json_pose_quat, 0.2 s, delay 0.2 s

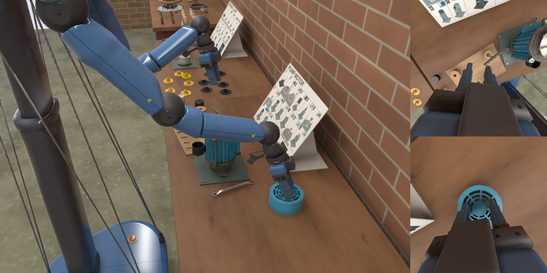R 674 -230 71, 35 -13 -93, -34 -94 0, 46. L 507 239 263, 23 -13 -96, -51 -86 0, 29. Base. Camera 284 -1138 906, 11 83 -55, 99 -14 -2
{"right": {"position": [0.674, -0.230, 0.071], "rotation": [0.032, 0.967, -0.171, 0.188], "gripper": 0.046}, "left": {"position": [0.507, 0.239, 0.263], "rotation": [0.034, 0.956, -0.260, 0.130], "gripper": 0.029}, "base": [0.000, 0.000, 0.000]}

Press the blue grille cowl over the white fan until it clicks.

{"right": {"position": [0.674, -0.230, 0.064], "gripper": 0.032}}
